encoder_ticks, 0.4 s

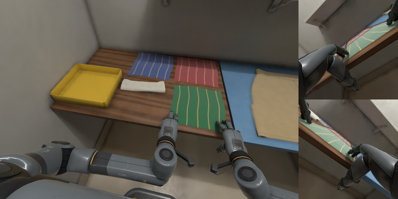R joints 17 86 -79 128 -49 -58 126, 433 -241 -15, 50 0 -87, 87 1 50, 96, tips 17 -13 122, 29 106 123, 6 107 125, -13 40 67. L joints 23 30 -82 113 -41 -85 95, 435 -27 -15, 50 -2 -87, -87 -2 -50, 96, tips 17 13 122, 29 -107 123, 6 -108 124, -13 -40 67. Torso joints 597. Base. Head 11 50. Camera 125 15 547, 62 13 -77, 20 -98 0
2239,3031,1148,3509,1490,1385,3479,96,17,-13,122,29,106,123,6,107,125,-13,40,67,2308,2384,1118,3329,1581,1081,3124,96,17,13,122,29,-107,123,6,-108,124,-13,-40,67,597,0,0,2048,2178,2622

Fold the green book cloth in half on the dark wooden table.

2239,3024,1147,3500,1488,1387,3481,96,17,-13,122,29,106,123,6,107,125,-13,40,67,2306,2383,1117,3320,1579,1087,3130,96,17,13,122,29,-106,123,6,-107,125,-13,-40,67,597,0,0,2048,2178,2623
